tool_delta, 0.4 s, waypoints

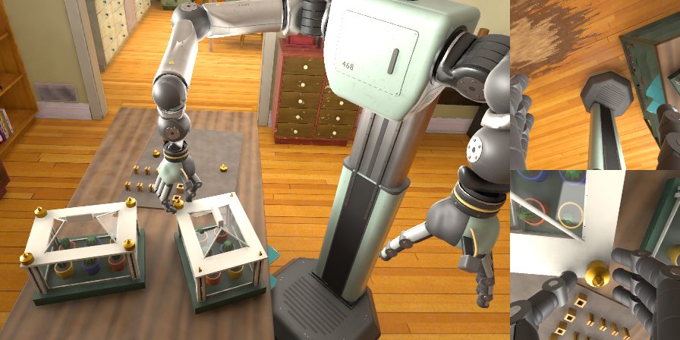R -161 678 721, -1 100 -1, -85 -1 -53, 36, tips 0 -28 144, 23 25 146, 0 26 147, -23 26 146. L 321 470 365, 1 100 0, -91 0 41, 126, tips 0 76 145, 23 -74 147, 0 -74 147, -23 -74 147. Base. Camera 847, 4 61 79, 100 -6 0

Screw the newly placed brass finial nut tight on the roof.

R500502498500501456499t500500500i500500500m500500500r500500500 L500500500 B500500500
